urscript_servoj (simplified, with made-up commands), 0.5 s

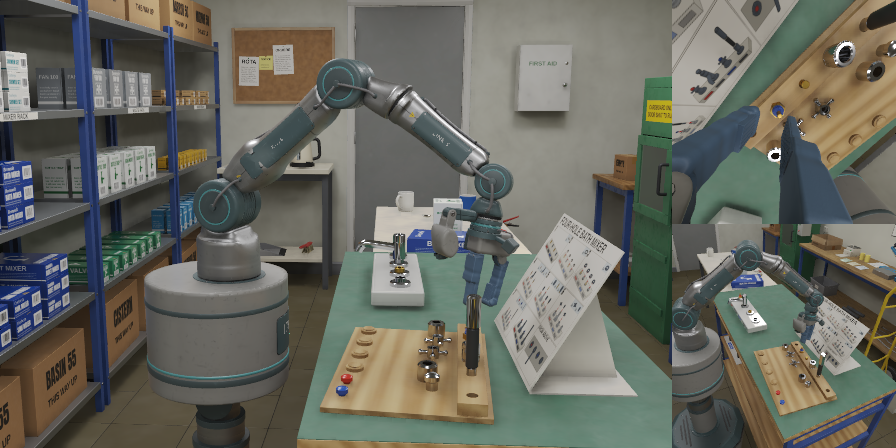R joints 18 42 86 -8 60 -128, 584 -215 115, -16 -7 -98, -90 -41 18, 31. Torso joints 175. Base. Camera 395 -1672 528, -6 98 -17, 100 6 0
servoj([0.3203, 0.7290, 1.4930, -0.1389, 1.0502, -2.2396])
rq_move(166)
set_torso([0.175])
set_base([0.000, 0.000, 0.0000])

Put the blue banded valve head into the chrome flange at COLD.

servoj([0.3343, 0.7402, 1.5469, -0.1479, 0.9842, -2.2521])
set_base([0.000, 0.000, -0.0004])
